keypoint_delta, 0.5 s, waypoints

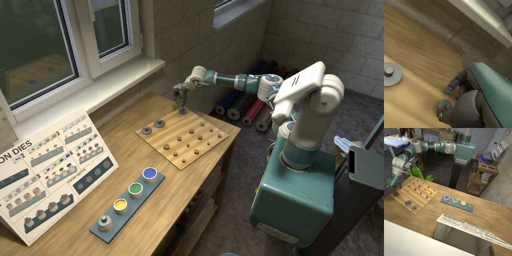R -19 782 1113, 0 100 -1, -71 1 71, 16, tips 15 25 125, 15 69 125, 6 43 74, -10 40 66, -22 39 60. Base. Camera 889, 4 65 76, 100 -6 0

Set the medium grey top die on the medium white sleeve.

R518539551505501499500501507t500500500i500500500m500500500r500500500l500500500 B500500500
